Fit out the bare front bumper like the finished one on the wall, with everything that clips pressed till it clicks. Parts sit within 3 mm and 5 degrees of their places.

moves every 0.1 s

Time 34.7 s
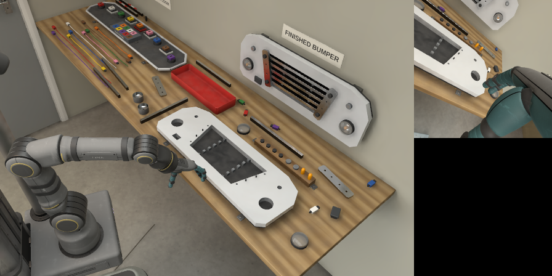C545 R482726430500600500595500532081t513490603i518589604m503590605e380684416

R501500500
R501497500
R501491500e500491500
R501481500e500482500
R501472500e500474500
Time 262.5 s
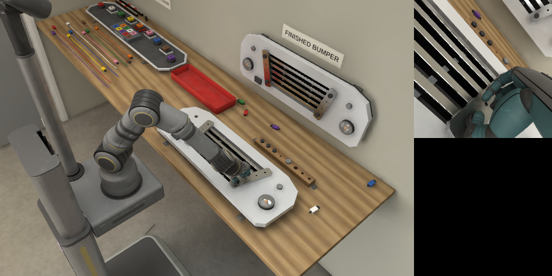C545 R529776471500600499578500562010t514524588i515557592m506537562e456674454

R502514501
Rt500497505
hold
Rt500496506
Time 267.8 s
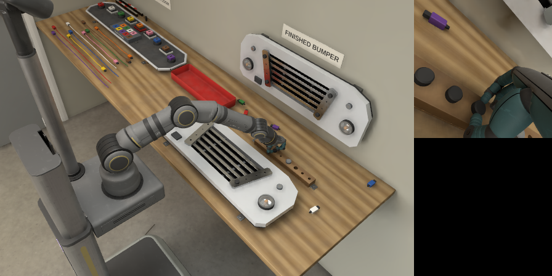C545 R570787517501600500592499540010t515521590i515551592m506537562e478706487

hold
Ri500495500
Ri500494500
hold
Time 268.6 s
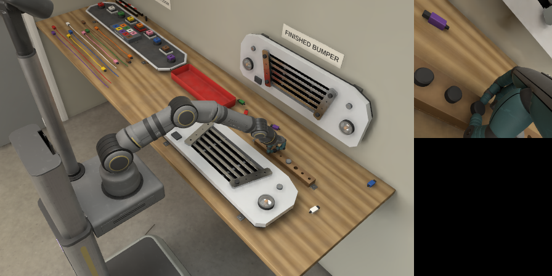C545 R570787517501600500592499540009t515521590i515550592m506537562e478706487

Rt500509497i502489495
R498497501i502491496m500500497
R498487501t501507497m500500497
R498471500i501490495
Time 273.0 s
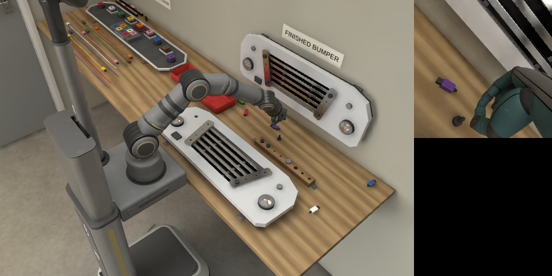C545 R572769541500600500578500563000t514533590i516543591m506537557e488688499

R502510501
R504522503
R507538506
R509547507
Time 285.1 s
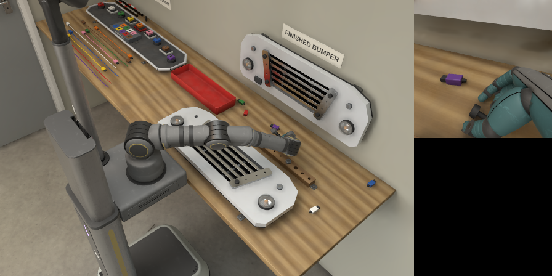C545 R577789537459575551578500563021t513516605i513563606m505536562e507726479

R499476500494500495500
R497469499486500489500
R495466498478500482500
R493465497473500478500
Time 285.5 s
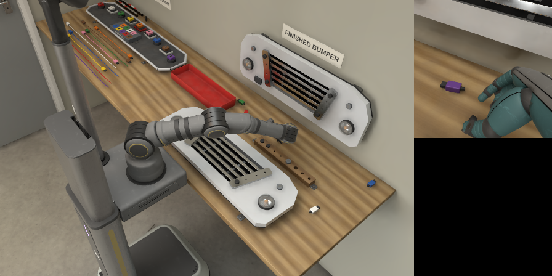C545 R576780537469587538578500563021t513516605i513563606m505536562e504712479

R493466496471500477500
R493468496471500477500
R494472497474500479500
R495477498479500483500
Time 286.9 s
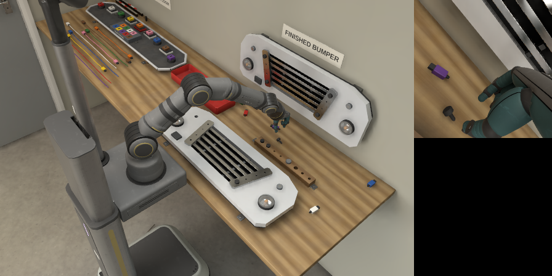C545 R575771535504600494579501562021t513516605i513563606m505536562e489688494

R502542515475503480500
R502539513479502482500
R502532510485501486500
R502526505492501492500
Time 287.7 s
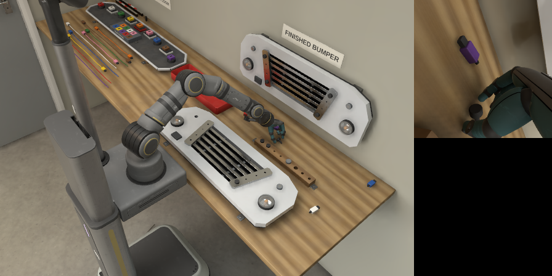C545 R576789539524591467581500559021t513516605i513563606m505536562e483701519

hold
R500500500
R500499500t500504500i500496500
Rt500506500i500494500
Rt500506500i500494500
Rt500506500i500493500
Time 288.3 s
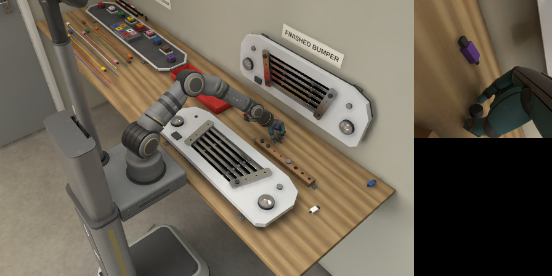C545 R576789539524591467581500559014t513521605i513559606m505536562e483700519

Rt500505500i500493500
Rt500505500i500493500
Rt500505500i500493500
Rt500501499i500497499
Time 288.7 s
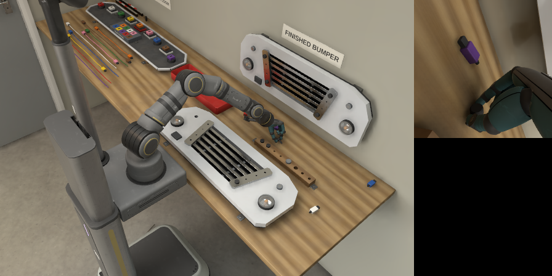C545 R576789539524591467581500559007t513525605i513553606m505536562e483700519

Rt500505498i501493498
Rt501510497i502490496m500500498
R500497500t501513496i502489496m500500497
R500487500
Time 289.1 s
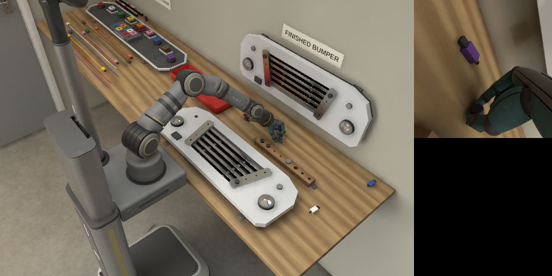C545 R576789539524591467581500559005t513525604i513550605m505536561e483700519

R500474499m500500497
R500454498
R499439493503500502500m500500497
R493439475511500509500
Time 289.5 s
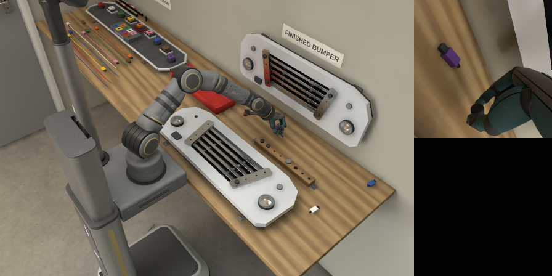C545 R576777538524592468581500559005t512526604i513551605m505536558e480693516

R487449455520499517500e506451421
R482466440528499522500m500500498e511461407
R480479434532498524500
R479489431534498525500
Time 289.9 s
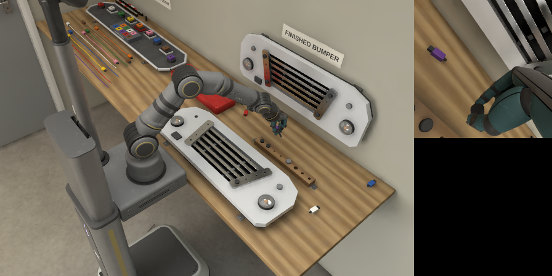C545 R570765522503600492581502559005t512526604i513551605m505537555e483680490

R479494429536498526500t502511497m500500498
R478497426537498527500
R478499425538498527500
R478500427537498526500m500501499
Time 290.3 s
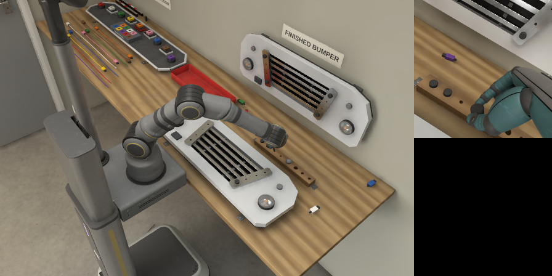C545 R562764500474592530579502562005t513526604i513551605m505537554e487683467

R479502431534499525500
R483508446526499519500
R489515464517500513500
R494515482509500507500
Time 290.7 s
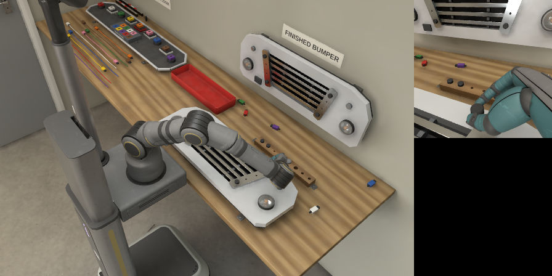C545 R555765482455570556578500563005t513526604i513551605m505537553e491695453

hold
hold
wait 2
R500500501
R500502501
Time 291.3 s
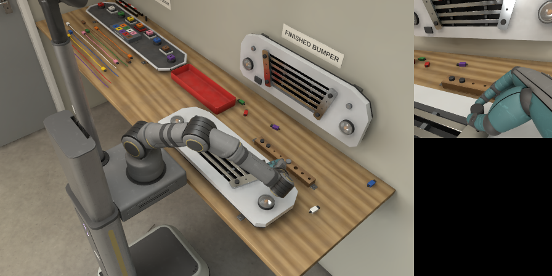C545 R554767480453566558578500563005t513526604i513551605m505537553e493698451

R500504501
R499506500
R499507500
R499507500
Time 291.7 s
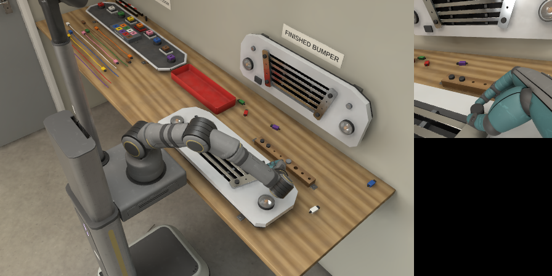C545 R554769481453566558578500563005t513526604i513551605m505537553e493698451

R499507501
R499506501
R499506501
R500505500
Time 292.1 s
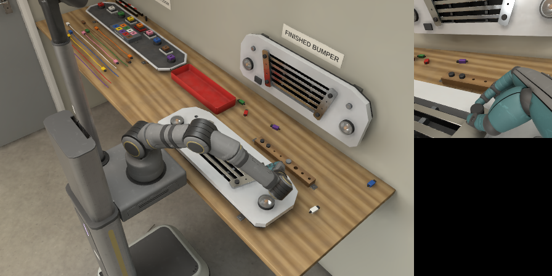C545 R554771481453566558578500563005t513526604i513551605m505537553e493699451

R500505500
R500505500
R500506500
R500507500
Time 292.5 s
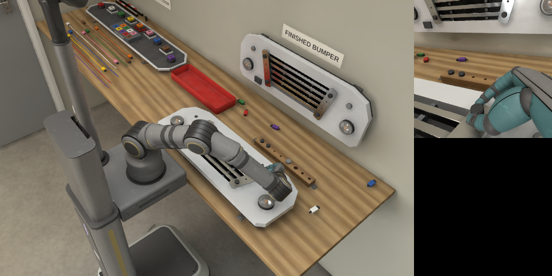C545 R554773481453566558578500563005t513526604i513551605m505537553e494700451

R500507500
R500506500
R500505500
hold
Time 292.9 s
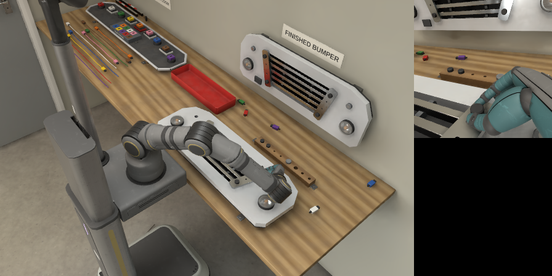C545 R554775480453566558578500563005t514526604i513551605m505537553e494702450

hold
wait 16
Rt499511497i501489496
hold
hold
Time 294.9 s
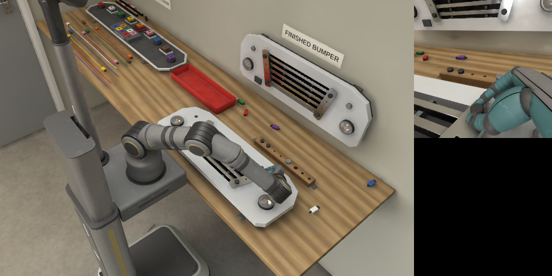C545 R554775480453566558578500563005t514526604i513551605m505538553e494702450

hold
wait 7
Rt499509497i502491497
R500501500t500504499i501496499
Rt500499500i500501500
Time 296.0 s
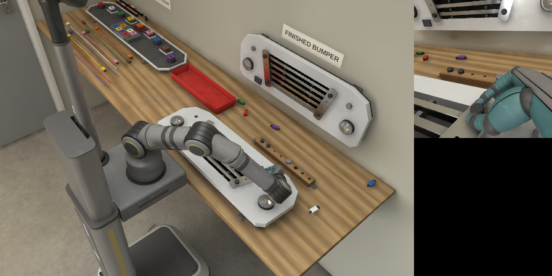C545 R554775480453566558578500563006t514526604i514551605m505538553e494702450

R500499501
R499492501496500497500t499498500i499502500
R499486502490500492500t500498500i500502500
R499483503481500484500t500497500i500503500
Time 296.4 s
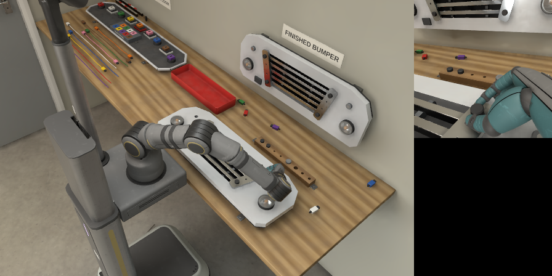C545 R554773480455570556578500563009t514524604i513553605m505538553e493699451

R498486504472500478500t500498500
R497490505466500473500m500499504
R496493504464500471500t499500500i499501500m500500505
R495494504466500472500m500500506
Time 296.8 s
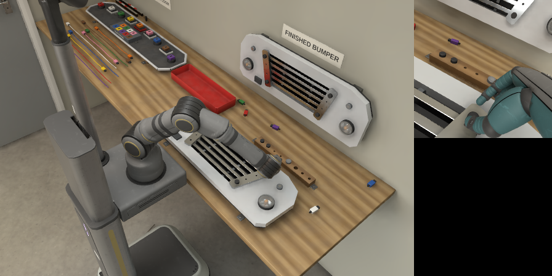C545 R554770481478593528578500563012t513522604i513556605m505537556e483682459

R496496503469500476500m500500505
R497497502479500484500m500500504
Rm500499503
R500499500496500497500m500500502
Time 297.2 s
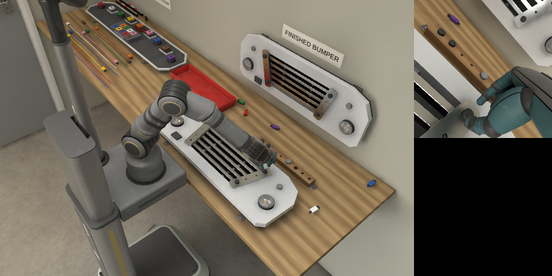C545 R553769481499600501578500563012t513522604i512556605m505537561e474674465

hold
hold
hold
R501502500
R501504501
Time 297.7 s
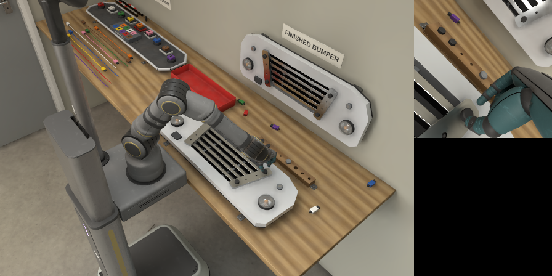C545 R553770481500600500578500563012t513522604i512556605m505536562e474674465

R505505503
R509504506
R511503508
R511502508
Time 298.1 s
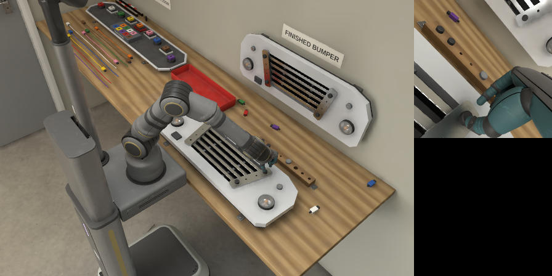C545 R555771482500600500578500563012t513522604i512556605m505536562e476675465

R508503506
R505504503
R502506501
R501507501
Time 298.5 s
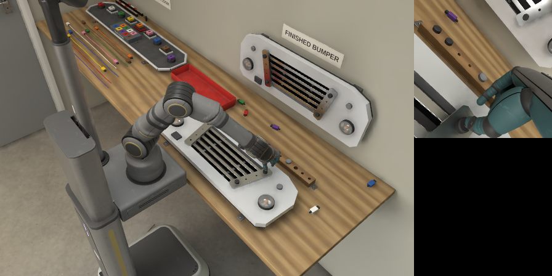C545 R557772483500600500578500563012t513522604i512556605m505536562e478676465

R501509501
R501511501
R501514500
R501515500
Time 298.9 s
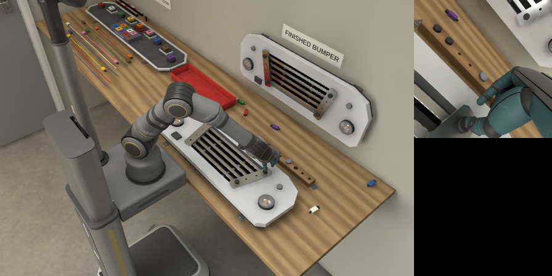C545 R557772483500600500578500563012t513522604i512556605m505536562e479676466

hold
R501515501t499500501
hold
hold
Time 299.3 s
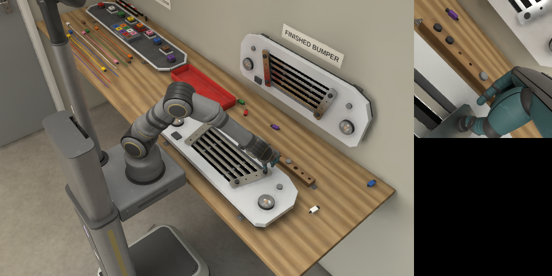C545 R557772483499600499578501563011t513522604i512556605m505536562e479677466

R501505501
R501495501t498499502
R501486501
R501480501
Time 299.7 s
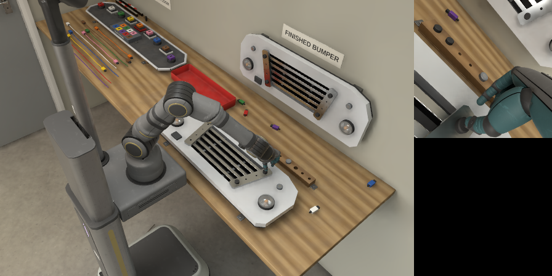C545 R558771484499600500578501563012t512522605i512556605m505536562e478676466

R500481500
Rt501501499
hold
hold
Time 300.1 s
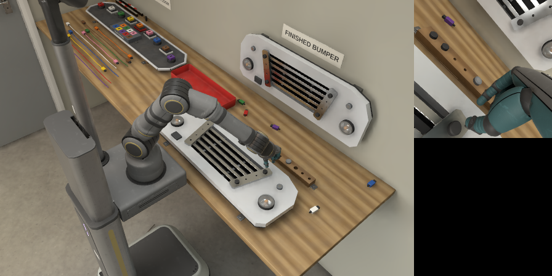C545 R557767483500600500578500563011t512522605i512556605m505536562e476674467

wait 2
Rt500499500i500502500
Rt500492501i500510501
Rt500481501i500521501
Rt500472500i500528499
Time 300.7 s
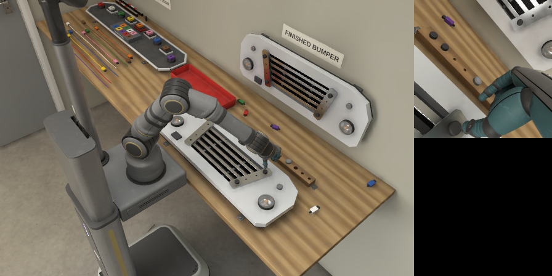C545 R557767483500600500578500563029t512512606i512570607m505537562e476674467

Rt500474498i500524497
Rt500482497
hold
hold
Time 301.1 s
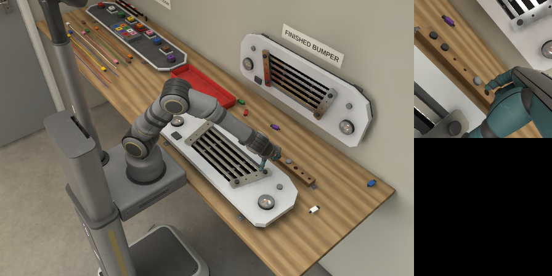C545 R557767483500600500578500563060t513490603i512589604m505537562e476674467

hold
R507500505t500508501i500492501
R515500511t500511498i500485494
R527501520t500515492i500484489
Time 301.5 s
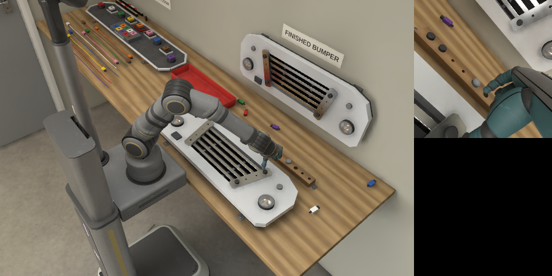C545 R560767485500600501578500563046t513498603i512577603m505537562e477675467

R536502527t500514487i500488487
R541502531t500511489i501491492
R541502531t501511493i501490497
R534501526t501509497i501497499
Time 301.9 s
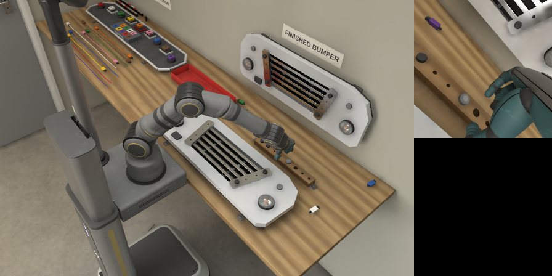C545 R573767495499600500578500563025t513513591i513564592m505537562e486681472

R526501520t501502499i501495500
R515501512t500502500i500499500
Rt500505499i501492498m500500499
Rt500500499i500499500m500500501
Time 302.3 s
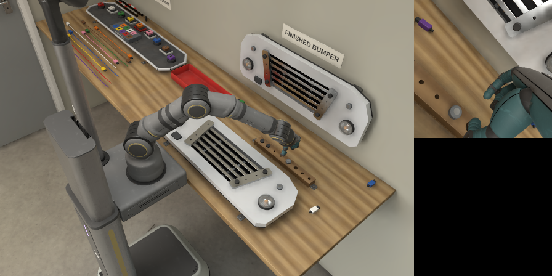C545 R578768499500600500578500563018t513517591i514560591m505537562e490685475

Rt500502499i501495499m500500501
Ri499502501m500500501
Rt500501500i500502500
R502506501
R504517503
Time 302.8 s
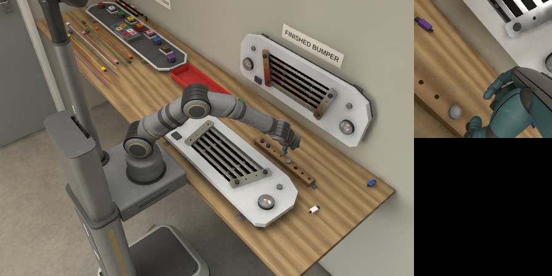C545 R578768499500600500578500563018t514518590i514561591m505537563e490686475

R506532506
R508544508
R507548507
R504543504
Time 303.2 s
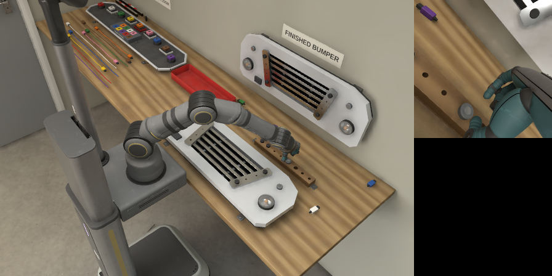C545 R580780501500600500578500563018t514518590i514561591m505537563e496693475

R502530502
R500517500
hold
hold
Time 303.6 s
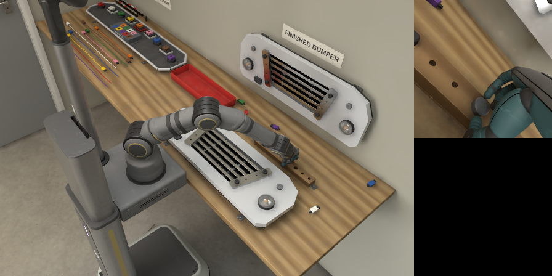C545 R581787501500600501578499563018t514518590i514561590m505537563e498697474

Rt500499501i499500501
Ri499500502
R500503500t501502501i500498502
Rt501504501i500496501
hold
Rt501504500i501495500
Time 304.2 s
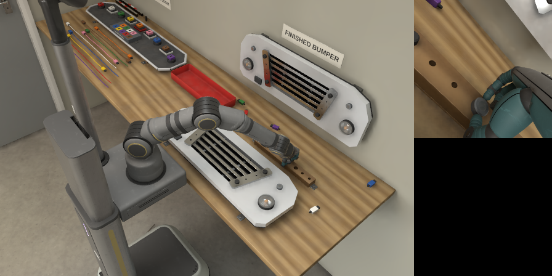C545 R581787501500600501578499563014t514520590i514558591m505537563e498697474

Ri500496501
Ri500496501
Rt500502501i500496501
Rt500498500i500500501
Rt500503499i501497499m500500499
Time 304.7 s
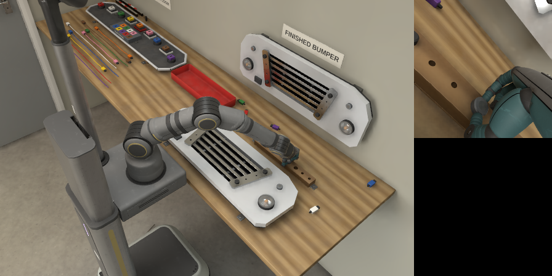C545 R581787501500600501578499563011t514522590i515555591m505537563e498697474

Rt500508497i501493497m500500497
R499501500t501511496i502490495
R499491501m500500497
R499477501t501511496i502489496m500500497
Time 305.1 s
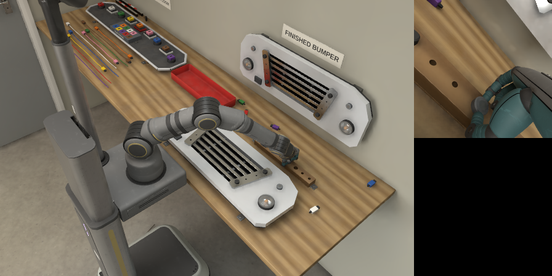C545 R581787501500600500578500563009t514523590i515554590m505537560e498697474

R496456504499501500500t501509497i501490497
R490442510t501505498i501494498m500500497
R475448526500503500500t501504498i501495498
R459464543500504500500m500500497
